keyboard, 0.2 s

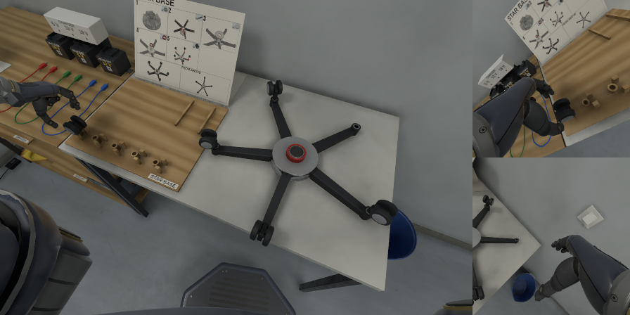R 488 257 289, 0 100 0, 16 0 99, 96, tips 15 -12 123, 21 106 124, 4 106 125, -13 107 122, -28 104 102. L -519 526 480, 0 100 0, -39 0 -92, 66, tips 15 -6 124, 24 -87 126, 6 -87 126, -10 -40 66, -22 -39 60. Base. Head 9 58. Camera 641, 0 85 53, 100 0 0

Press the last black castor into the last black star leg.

L> f11 w1
